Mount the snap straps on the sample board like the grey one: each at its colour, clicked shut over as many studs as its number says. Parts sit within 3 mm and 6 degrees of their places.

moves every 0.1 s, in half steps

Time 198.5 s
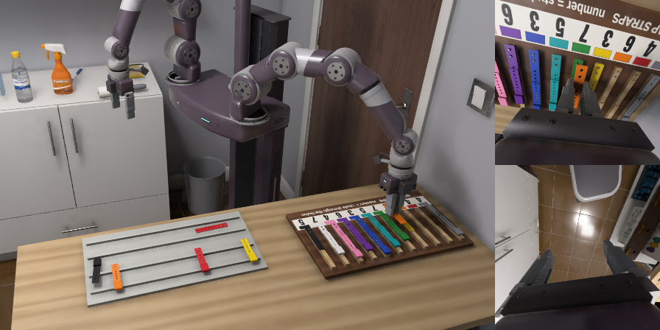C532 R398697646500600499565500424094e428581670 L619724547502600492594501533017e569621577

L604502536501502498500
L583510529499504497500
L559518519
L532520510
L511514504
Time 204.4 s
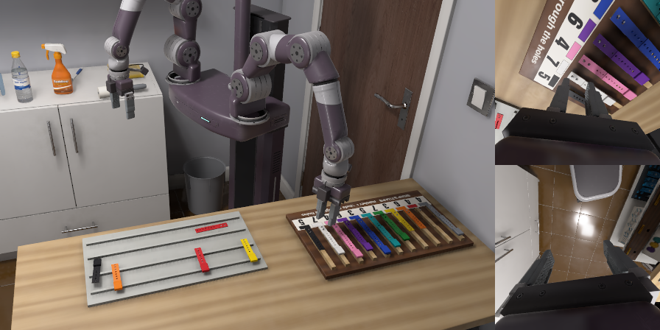C532 R398697645500600500565500424094e428581670 L561723534496600497566500424032e542606565

L383500472500554500500
L383500472500552500500
L383498472500554500500
L384498475502554501500
L383498472499554502500
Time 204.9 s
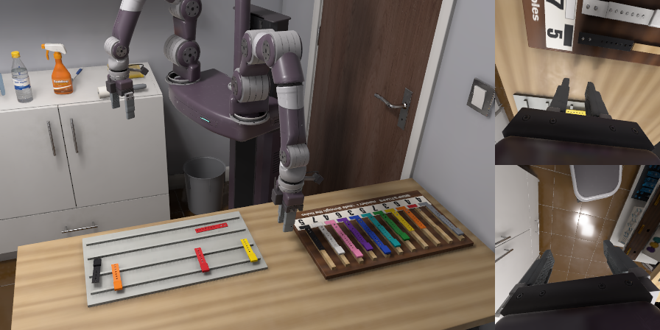C532 R398697645500600500565500424094e428581670 L531723527497600500523501403032e524604558

L383498472499552502500
L383498472500552500500
L383498472500554500500
L385500473497554501500
L385498473497554501500
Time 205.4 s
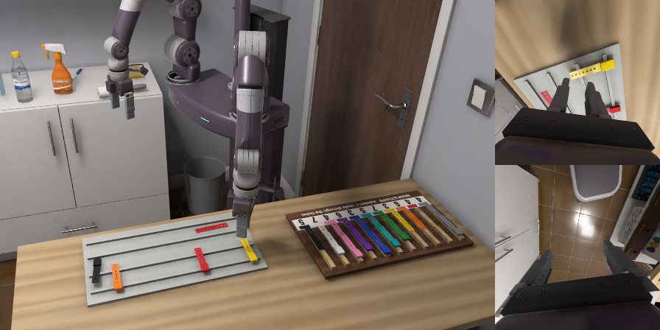C532 R397697645500600500565500424094e428581670 L501723520498600501476501403032e505606554

L385498473499554502500
L385498473500552500500
L385500473498552499500
L385498473497554501500
L385498473499554502500
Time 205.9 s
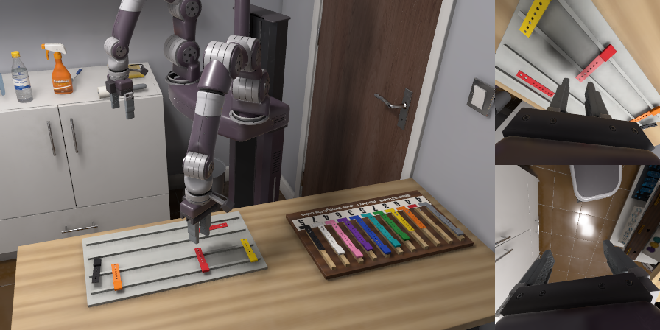C532 R397697645500600500565500424094e428581670 L472723513500600502434501425032e487611552

L385498473499554502500
L385498473497552501500
L387498474497552501500
L390498475497550501500
L408498479497542501500
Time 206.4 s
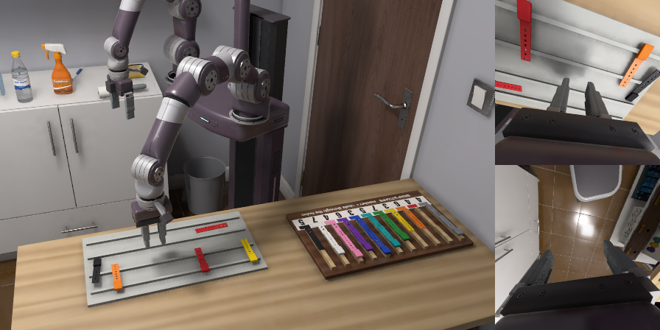C532 R397697645500600499565500424094e428581670 L443723505501600501407501463032e471622551

L432498484497532501500
L457498490497520503500
L478498495499510502500
L492498498499504502500
hold
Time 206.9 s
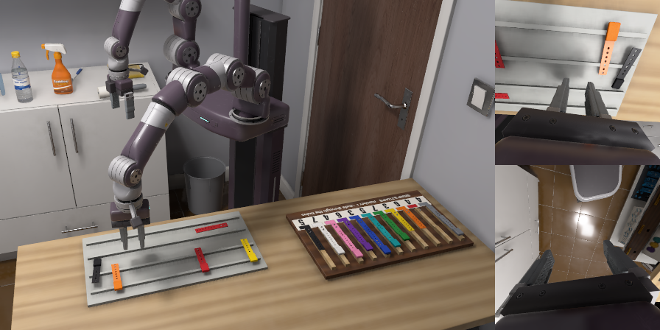C532 R397697645500600499565500424094e428581670 L432723503500600501402500480032e465628550

hold
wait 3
L503498503
hold
hold
hold
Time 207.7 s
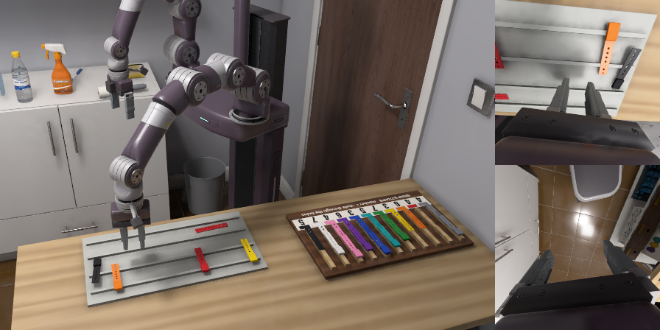C532 R397697645500600499565500424094e428581670 L432723503500600500402500479032e466628550

B504498500
L501498503 B515494500
B530488499
B541483499
B545482499
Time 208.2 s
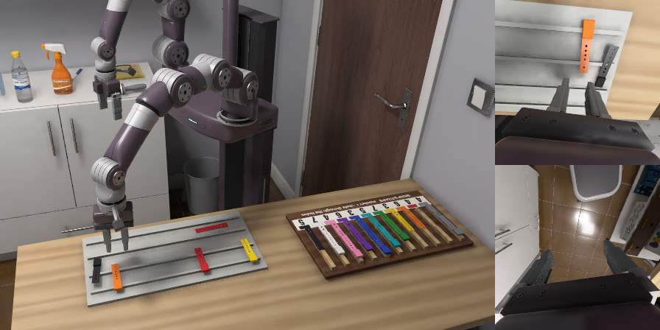C532 R384697641499600499565500424094e417581667 L419723498500600500402500480032e454628547

B540484500
B528489500
B512495500
hold
hold
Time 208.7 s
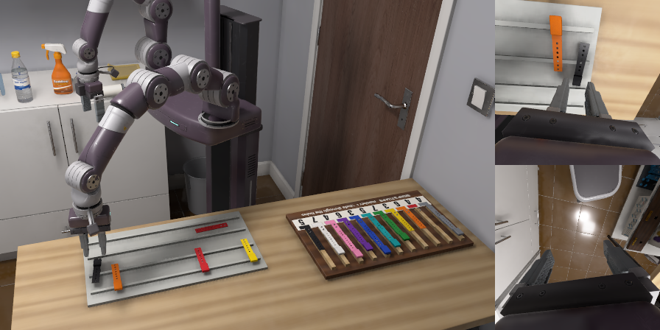C532 R375696638500600499565500424094e406581663 L409723495500600500402500480032e442627543

hold
hold
hold
hold
hold
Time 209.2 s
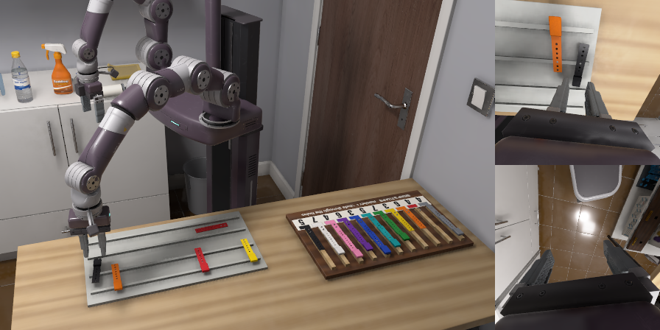C532 R374697638500600500565500424094e405581662 L409724495500600500402500480032e442628543

hold
hold
hold
hold
hold
hold
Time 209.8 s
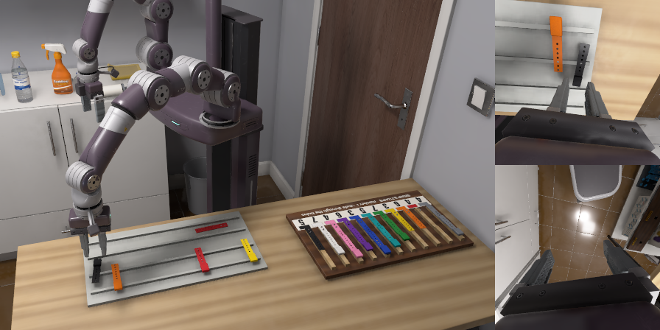C532 R374697638500600500565500424094e405581662 L409724495500600500402500480032e442628543

hold
hold
hold
Re508510507 L500512506
L499526510
L498538514
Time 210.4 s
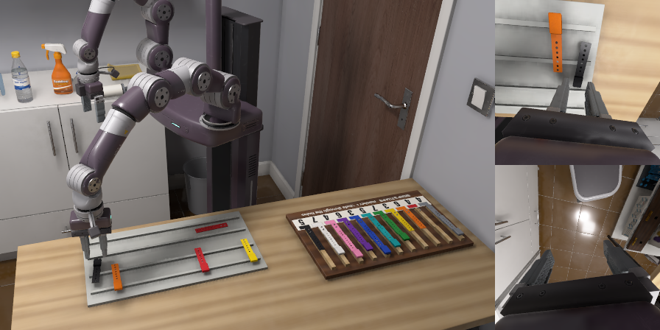C532 R374697638500600499565500424094e407582664 L409727496500600501402500480032e442630543

L496538511
L497536510
L499526504
L499514502
L501506503
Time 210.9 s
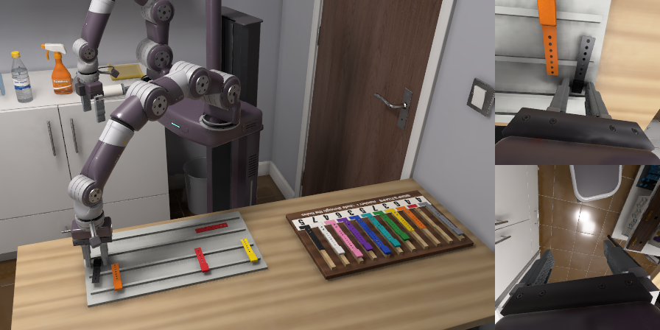C532 R374697638500600499565500424094e407582663 L408735497500600500402500480032e440635543

hold
hold
L502498501500500500468
hold
hold
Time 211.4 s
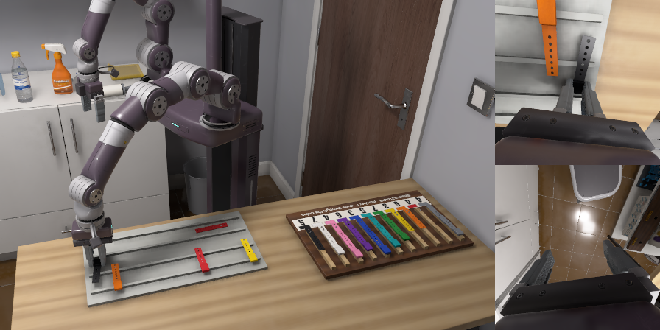C532 R374697638500600499565500424094e407582663 L408735498500600500402500480019e441636542

hold
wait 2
L499480502
L503464503500498500500
L518452504500490500500
L537450503500478500500
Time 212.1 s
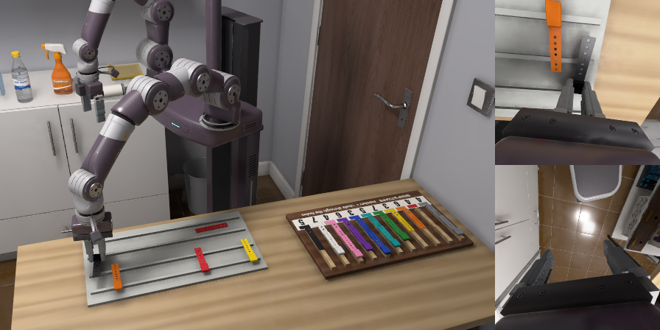C532 R374697638500600499565500424094e407582663 L409729498500600500403500477019e442630543

L568460503502460501500
L597476506504442501500
L611490506504434501500
L616496506504430501500
L618498506504430501500
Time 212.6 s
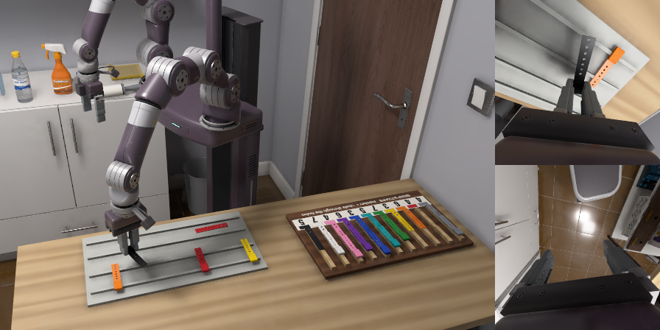C532 R374697638500600499565500424094e406582663 L433724499497600502426499433019e456618543

L618498506504430501500
L616500506502430501500
L616500506501430503500
L618500506501428503500
L616498506501428503500
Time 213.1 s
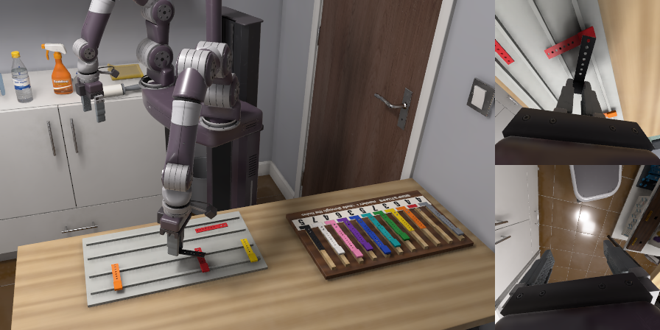C532 R374697638500600499565500424094e406582663 L463724500493600501480499402019e474612542

L616498506501430503500
L616498504499430502500
L618500506499430502500
L618500506499430502500
L618498506499430502500
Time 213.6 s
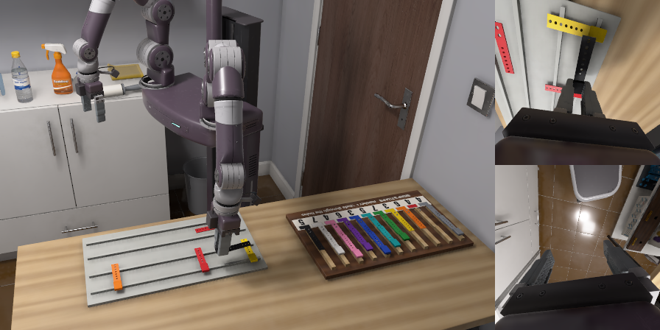C532 R374697638500600499565500424094e406582663 L493724501491600496542500409019e493610544

L616498504500430500500
L618498504498430499500
L618500504497430501500
L618498504497428501500
L620498505496428499500
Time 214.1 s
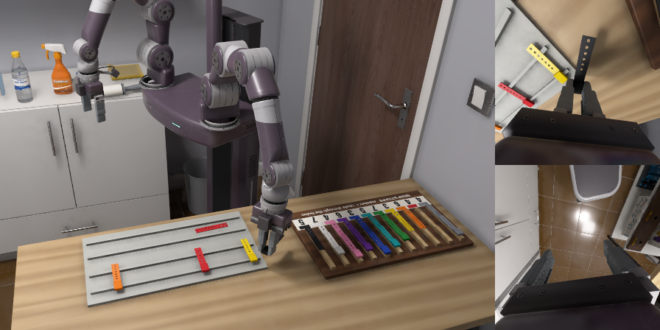C532 R374697638500600499565500424094e406582663 L523724502493599490588501452019e510612547

L618498504496430499500
L618498504496430499500
L618498504496430499500
L611500506496434499500
L593504505498446499500
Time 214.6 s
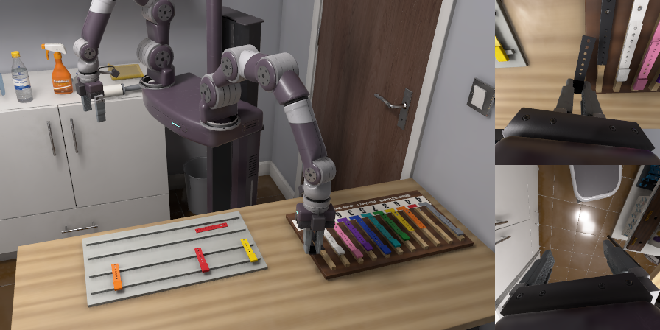C532 R374697638500600499565500424094e406582663 L553724503501599486599501513019e524617550

L568510503499460497500
L539512502499476497500
L515508500
L502504501
hold
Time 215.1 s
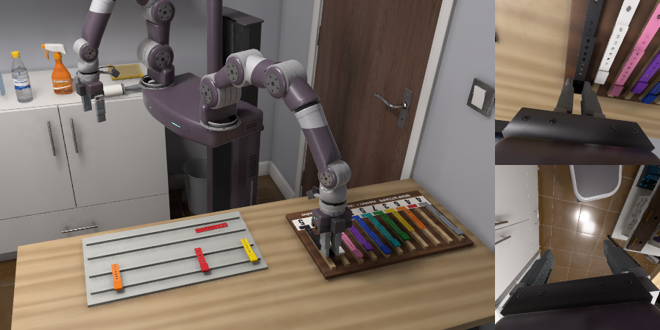C532 R374697638500600499565500424094e406582663 L562727503504599486595500532019e528621550

hold
hold
hold
hold
hold
L497498501
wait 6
L499506504
L499514504502500501500
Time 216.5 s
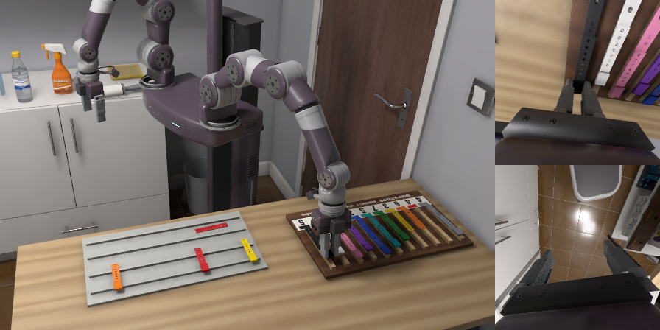C532 R374697638500600499565500424094e406582663 L562728503504599486595500532019e529621550

L499516504
L499512502
L499508502
L499502502500498500510
L499498502500498500509
